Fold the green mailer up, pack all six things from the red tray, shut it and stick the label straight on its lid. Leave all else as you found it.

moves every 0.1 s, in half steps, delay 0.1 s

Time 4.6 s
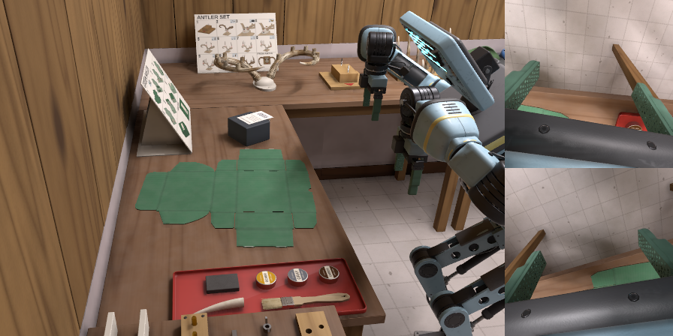C530 R591654606500600500503500400110e608623678 L595663517499600500502500400110e617628445

hold
R500494500e488514497 L500494500e493508500
R502480499e470530487 L500480500e484514505
R502464499501500502500e462532479 L500464500e477512510
R500454500e472510479 L502452499e478502511
R500450500e490478487 L500450500e482492513
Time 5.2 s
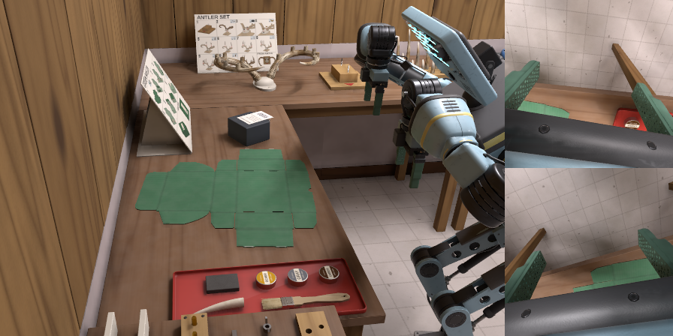C530 R591647606499600500503500400110e603627675 L595657517499600501502501400110e614630446

R501454502e504462495 L500456500498500501500e487486512
R500462500e507462500 L500464500e492486509
R500470500e506468501 L500470500500500500500e492490509
R497474500e504470502 L498474501e493492508
R497486500499500498500e504478502 L498486501e494496505
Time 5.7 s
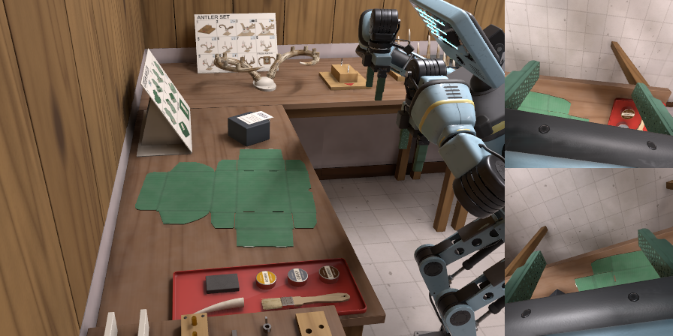C530 R591636606499600500503500400110e603619673 L595646517499600500502500400110e611627449

hold
hold
hold
hold
hold
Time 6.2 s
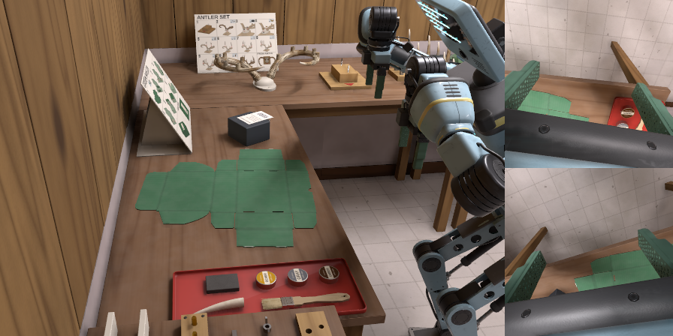C530 R591636606500600500503500400110e603617674 L595645517499600500502500400110e610626449

B504499500
B515496499
B528491499
B541487499
B550485498
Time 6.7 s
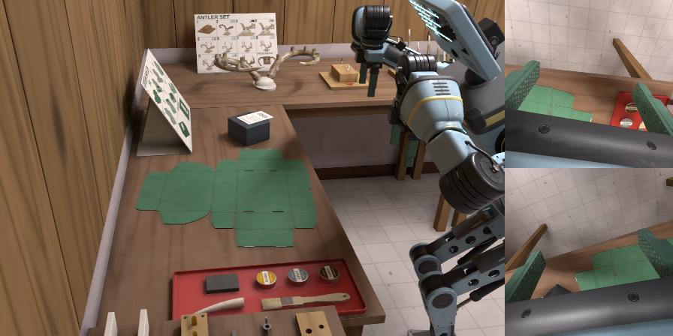C530 R583635608500600500503500400110e597617676 L587645519498600500502501400110e604626451

B554484498
B554484498
B551484498
B544486498
B533490499
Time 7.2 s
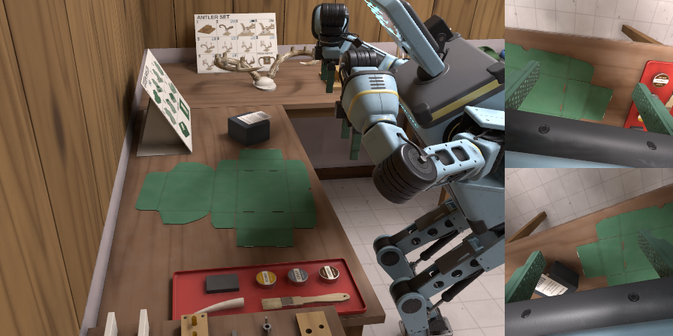C530 R553636617500600500502500400110e569617685 L557645528499600500501500400110e574626460

B520494499
hold
hold
L504498499500500500500
hold
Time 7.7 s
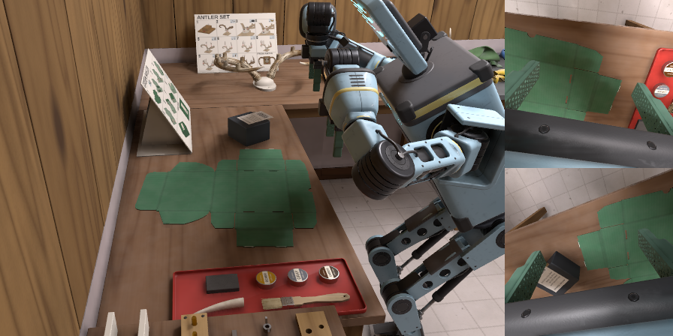C530 R547635620500600500502500400110e560617688 L550645531499600500501500400110e564626463

hold
hold
hold
L428502531517520532495e511484492
L352502559531542564489e515492484
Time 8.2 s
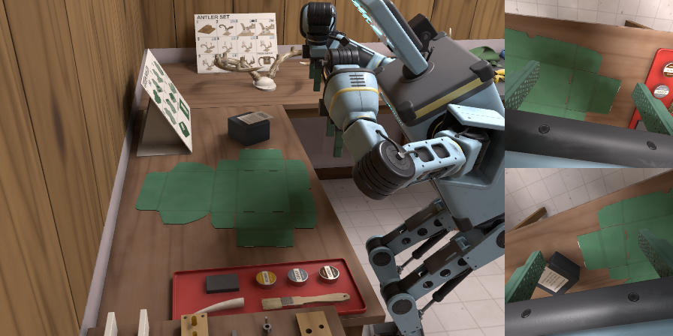C530 R547635620500600500502500400110e560617688 L548645532496600502499502400110e564626463

L331484552523552578500e506512491
L340466533508554584494e503528488
L356450518495552589500e503526488
Re501500502 L373440508483550588495e509522486
Re501500502 L394434502472546586500e509518486
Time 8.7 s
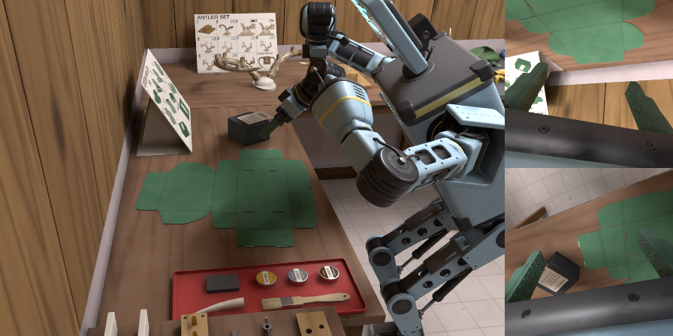C530 R547635620500600500502500400110e560616688 L509639542442577527454496412093e566629461

L409428499464542585495e512514486
L429430499455540584500e514510485
L446432498450538580496
L462438499446534578500
L474444502441532577495
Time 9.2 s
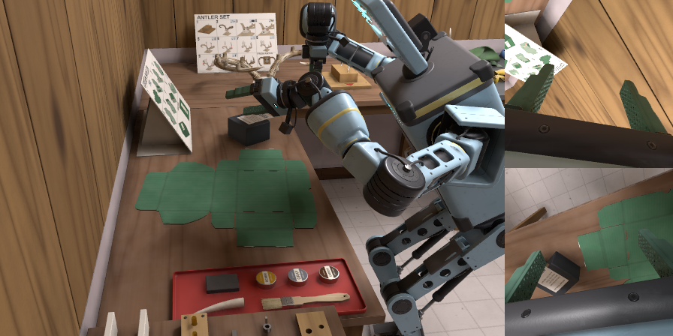C530 R547635620500600500502500400110e560616688 L485618542412526540456423453079e569632457

L488456507438528574500
L497464510437526573496
L507474512434526572500e520488483
L512484513438524564500
L510494507462514539500
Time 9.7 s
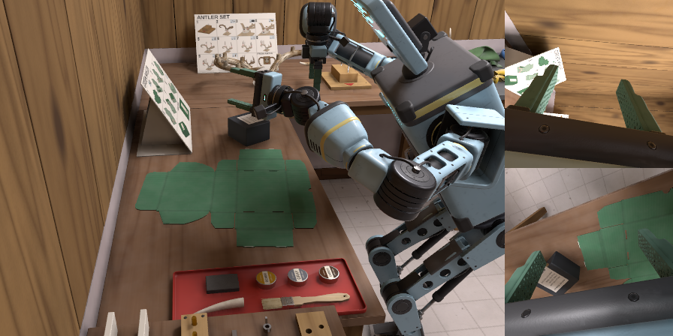C530 R547636620500600500502500400110e560616688 L484608545419495558517403515070e573631453

hold
hold
L498502501500500500500
hold
R499508498500500500492 L509496508501506502500
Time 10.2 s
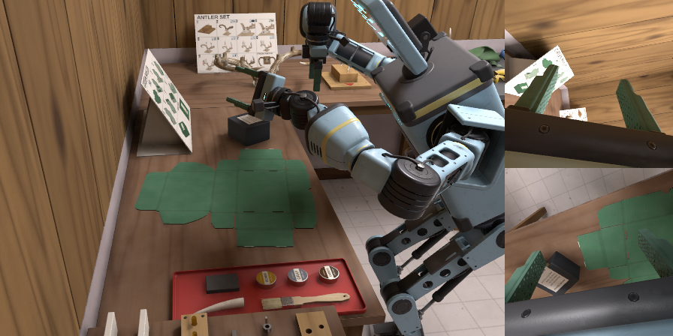C530 R547635620500600500502500400110e560616688 L485608546422492562529408525070e574630452

R490544493e508502514 L557472545508538514500
R483582488497500500492e517498522 L607448582515570526500
R479602486494500499500e509516518 L640446582512584536500
R475610484494500499492e494540509 L659458565507584545500
R474614482496500501500e487554502 L642502546487566562500
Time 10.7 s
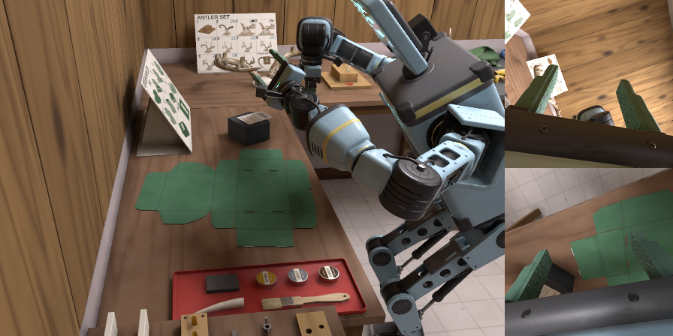C530 R543654617501600497502497400088e562618691 L509598561466474590555416497070e575630452

R474616482496500501492e486560501 L609554535468540584500
R475616484496500501500e489562498 L586588528461528597500
R475614484496500501492e489560496 L574606519459528599500
R474614482496500501500e491558494 L566622505458532597500
R476614481494500502500e492558489 L556632491455536594500
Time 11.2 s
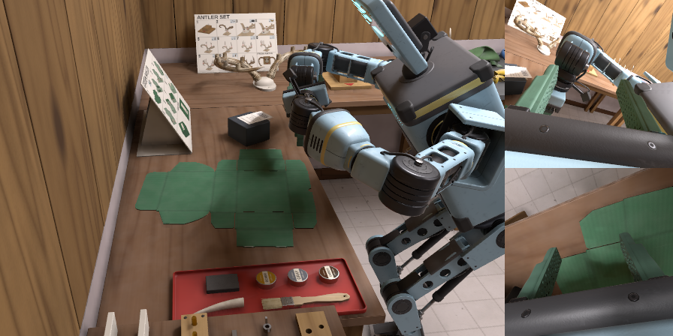C530 R536683613501600494501494400070e558634690 L534614568511495599595471488070e574628452

R483588488 L542640476453542591500
R492550496 L530644460452546586500e496482508
R497522500 L514642442450550583500e498480507
L501636424447554580500e499480506
L481626409443556573500e498480507
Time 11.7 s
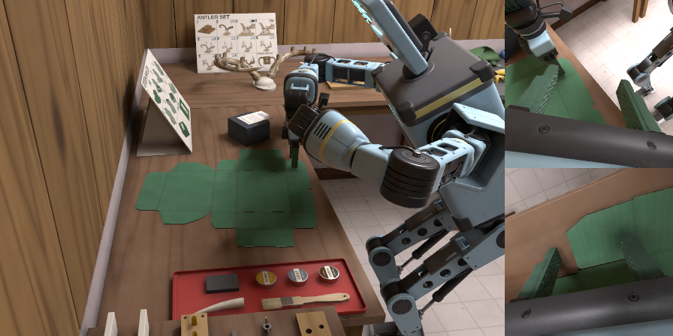C530 R532701610499600492501492400070e557644688 L544657558527561575570540441070e574625453

L465616394437558570500e498482507
L452596381433560563500e496478511
L442576371429560556500e497476510
L455564407449540539500e494490509
L481564462478516517500
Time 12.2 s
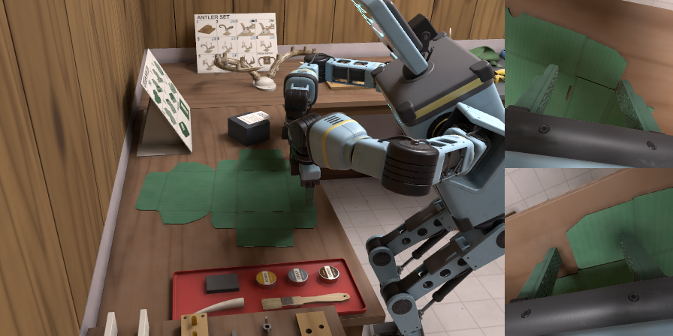C530 R532701610499600492501492400070e557644688 L533684526503599514505514401070e574620455

L498568494
L503570500
L500556500
L498538501
L498520501
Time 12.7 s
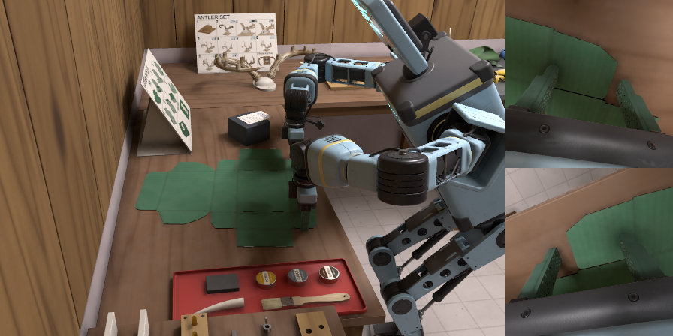C530 R532701610500600492501493400070e557644688 L532701524500600509501509400070e572626455

L501512502
hold
hold
R499504488 L500506510
R496502478 L500504517
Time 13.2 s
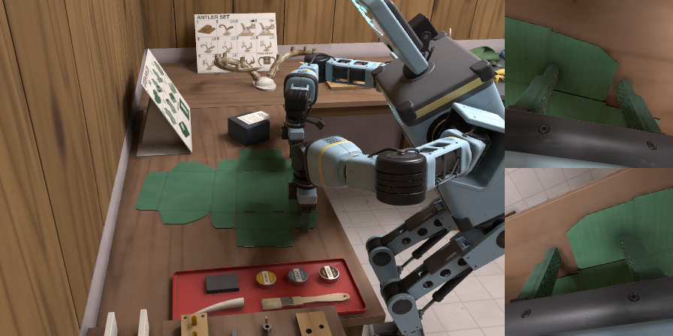C530 R532701610499600492502492400070e557644688 L532701524499600508501508400070e571626456

R496502475 L500502520e490494513
R498502481 L500502517e491494512
R500500490 L500502513e495500506
L502500509
R499492496 L500494507
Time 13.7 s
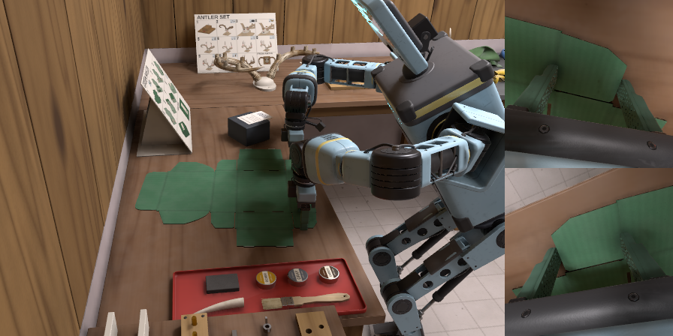C530 R532701606500600493501493400071e555644685 L532701527500600507501507400071e569625458

R499484496 L500484507
R500468490 L501468512
R501454484 L500454517
R501444472492500499500 L499444528507500500500
R500442460484500499500 L499442541514500499500
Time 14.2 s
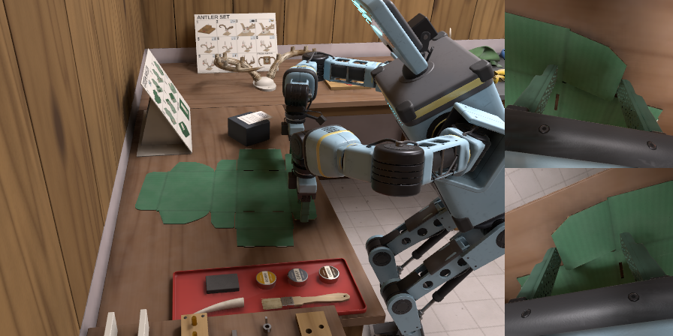C530 R532694605500600492501492400072e554641684 L532693529500600508501508400072e569623458

R500448447480500500500 L500448553520500500500
R499460438480500500491 L499460561521500502491e493490510
R499482436479500498500 L498482564523500500500e486496518
R499504436477500500481e490514480 L498504564522500499481
R499530443480500500500e491524482 L498530557519500498500
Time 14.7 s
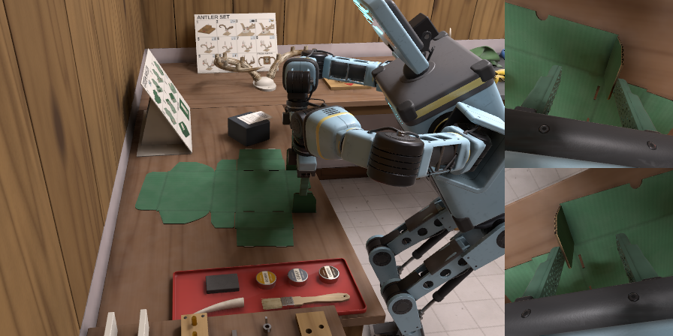C530 R532682592500598478501478402062e551638679 L532682541499598522501522402062e568618461

R498546454484500499490 L499546548519500498490
R499564468486500498500 L498562531516500498500
R498556471484500499497 L498554527516500501497
R501542482490500500500 L503542520
R502534489 L502536513
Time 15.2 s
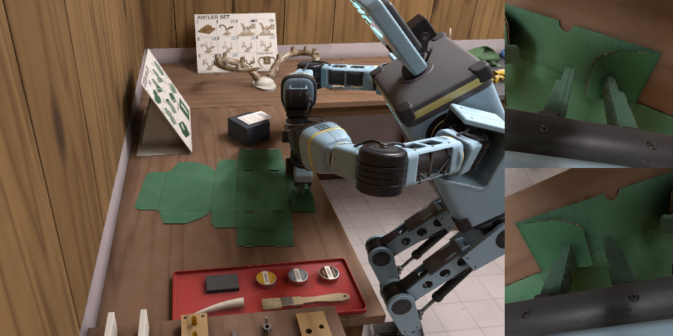C530 R532693580501593464501464407035e550646676 L531692553500593536501536407035e563626464

R500522493 L500524507503500500500
R499512498 L498512501
hold
hold
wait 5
R500496503501500502500 L499496496499500498500
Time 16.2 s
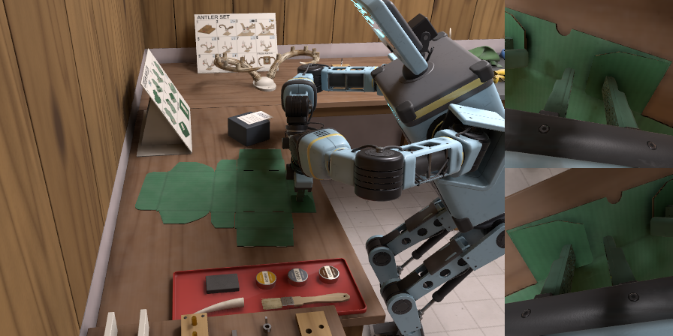C530 R532697579501593463501463407035e550649675 L532697555499593538501538407035e562629465

R498460521507500500500 L499460478492500499500e511468494
R497420542514500499503 L497420457486500501503
R491412564520500500500 L491412434480500500500
R479432581523498500510 L480432417476500498511
R447462583523500500500 L449462416477500500500
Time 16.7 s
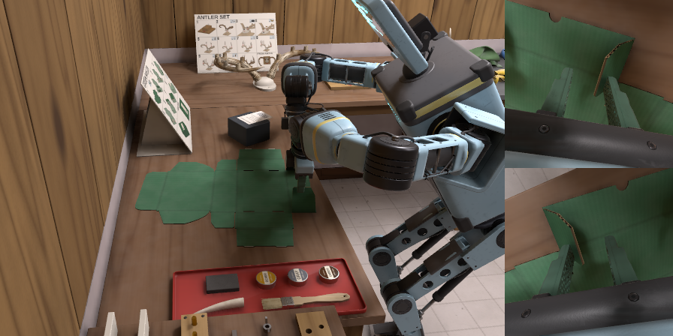C530 R531682590500596474501474404045e551640678 L530682543499596526501526404044e566621462

R418488574520500500507 L420490427480500500507e492488513
R401510555514500499500 L402512443486500498500e476498528
R395522537510500500506 L394522462490500500506e463510541
R392530524507500500500 L390530473493500500500e453520553
R390532518506500501506 L390534480494500502506e449528561
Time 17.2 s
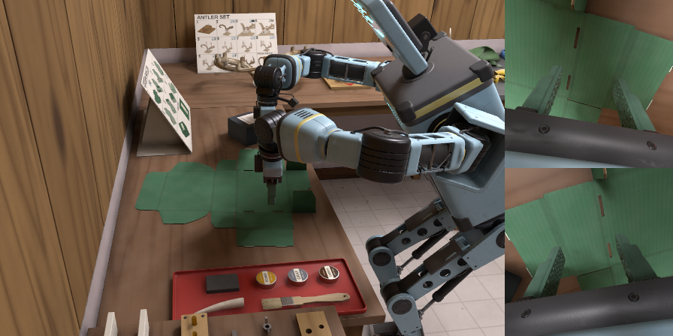C530 R506682605501599487501487401061e551636678 L507682528500599513502513401061e564620466

R394534515504500502500 L394536482494500502500e451528567
R400534513504500502503 L400536483496500501503
R416552511504500502500 L415552487
R436572508504500502500 L436574491497500502500
R461566505 L461566495
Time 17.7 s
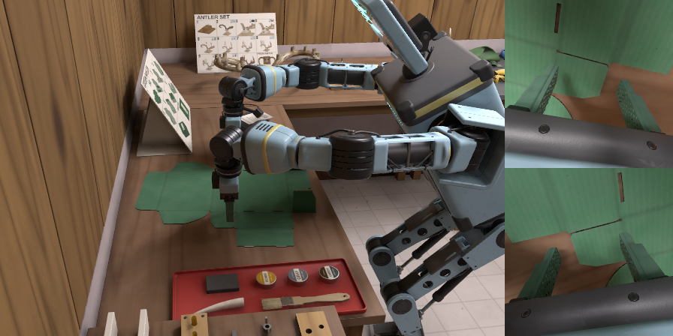C530 R481694609501600491501491400070e545640660 L481694523501600510502510401070e551629484

R486542501 L486542498
R499520498 L498520501
R502508499 L501510502
hold
hold
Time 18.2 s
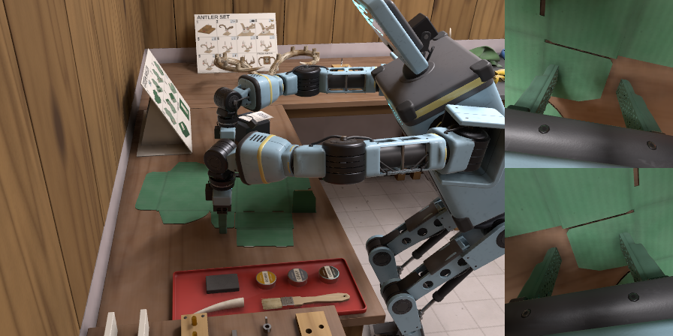C530 R477701609500600492501492400070e544644654 L478701522499600508502508400070e549635489

R499504488 L502506516
R498502477 L502504529
R498502474 L501502532
R500502483 L500502520
L500502513
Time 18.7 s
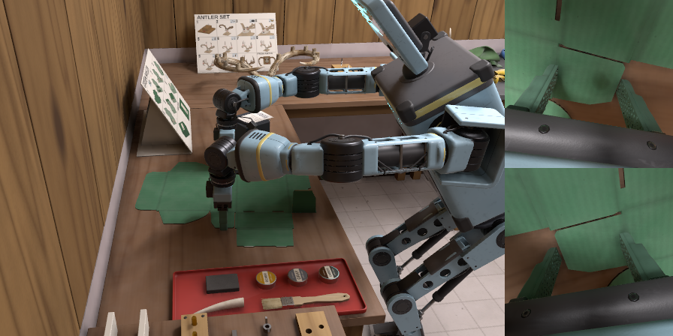C530 R477701606500600492501492400071e543644651 L478701527499600508502508400071e548635491

R501500494 L499500508
R501492494 L500494507
R501484494 L500484507
R500468490 L500468510
R501456484 L499456516
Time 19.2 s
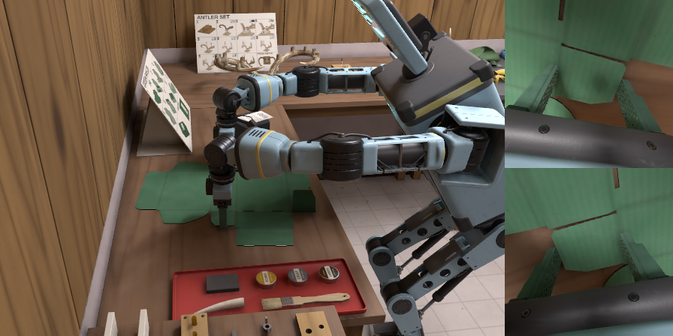C530 R477699606500600492501492400071e543643651 L478698527500600508502508400071e548634491

R501444472493500500500 L499446528507500500500
R500442460486498501500 L500442540514500499500
R500448447482498499500 L500448553518502501500
R500460440480500500491 L499462561520502500491
R501482434480500500500 L498482564520500500500
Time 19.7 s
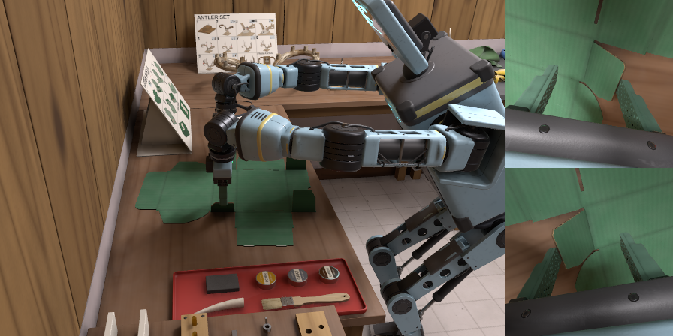C530 R477685597500599483501483401071e543637647 L478684536499599517501517401071e548629493

R501504434480500500481 L498504564520500500477e493506518
R500530440482500499500 L498530557519500498500
R500546450483500498490 L498548547517500500490
R499564468486500498500 L497564532514500499500
R497558472484500499497 L498558527514500499497
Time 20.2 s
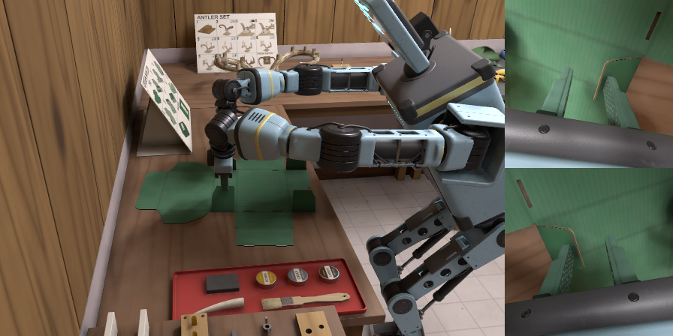C530 R478688582501595468501468405038e543639641 L478687551500595532501532405038e546631497

R500542480490500500500 L500542520
R502534486 L502534513
R500524493 L500524507
R499512498 L500514503
R500504500
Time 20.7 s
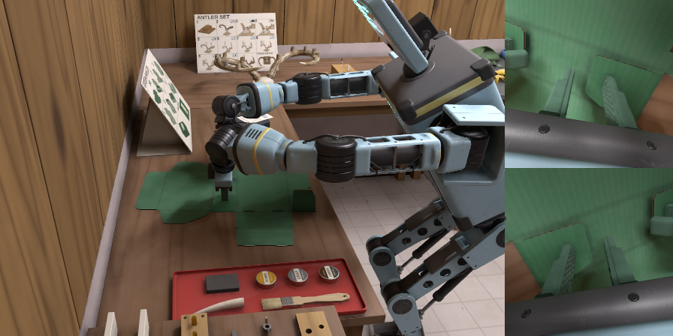C530 R477697578501593462501462407035e543647639 L477697555500593537501537407035e546638499

hold
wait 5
R501496504 L499496496
R500460520507500500500 L500460480494500499500
R499422541514500499503 L501422459487500500503
R505414564518500501500 L507414437481500502500
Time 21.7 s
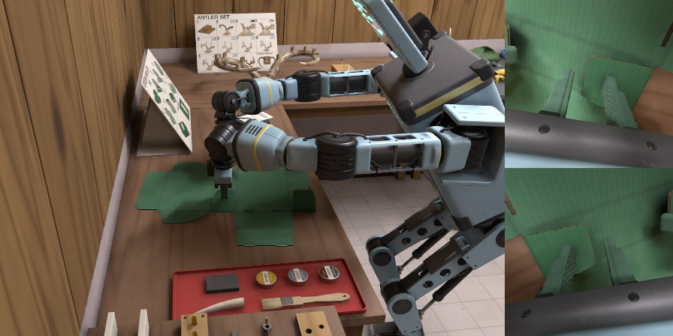C530 R477692581501594466501466406035e543645641 L477691552500594534502534406035e546636498

R517432580523500500514 L517432420477500500515
R535460586520500500500 L537460417479500498500
R556484581516500498520 L557484422484500499520e535462421
R567506579514500499500e521496604 L567506422486500498500
R570524580514500499527 L571522421486500498526
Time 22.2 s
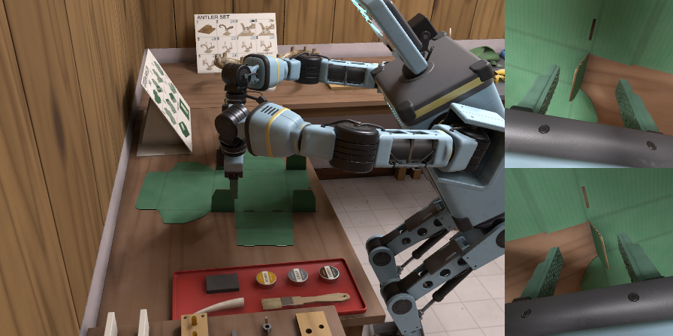C530 R486679603500599483501483401072e545635659 L487679530499599517502517401072e552623483

R566540578512500499500 L569540423487500500500
R563558573510500497518 L565556426489500498519
R551574561509500498500 L553572440492502499500
R541584547506498498500 L539582455494502499500
R522568526503498498500 L522568473496500498500
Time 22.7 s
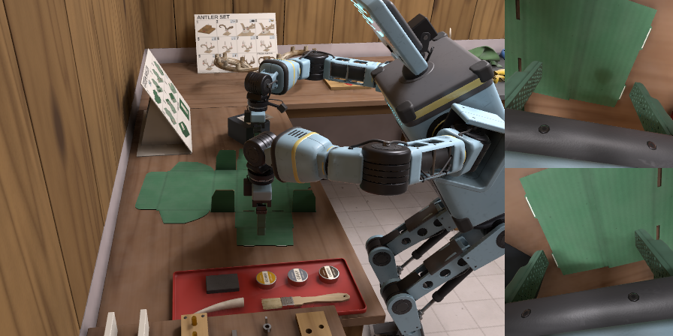C530 R502694622499600493501493400103e553640683 L504693511499600507501507400104e564625463

R507544510502500499500 L508544491
R501520502 L500520500e498504501
Le498496504
hold
hold
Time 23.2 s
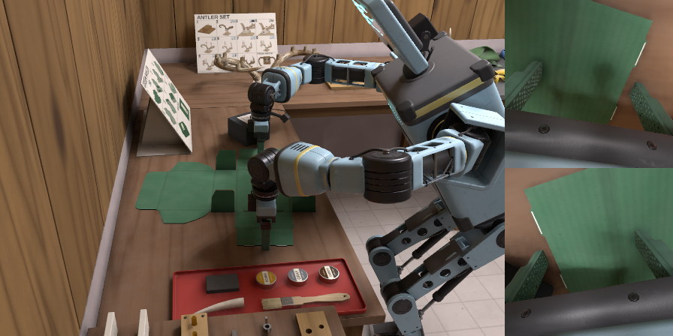C530 R504702625500600495502495400103e555644686 L506701509500600505501505400104e566628461

R501504494 L498504511
R500502490 L500502523
R501502484 L501502524
R500502487 L499502516
R500502490 L499500508
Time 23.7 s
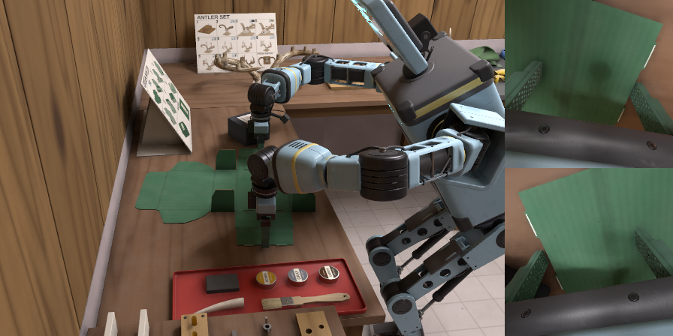C530 R504702623500600496502496400104e555644685 L506701512500600504502504400105e564628463

R500500493
R501494494 L499494506
R500484493 L499484506
R500468490 L500468510
R500454483 L500454517
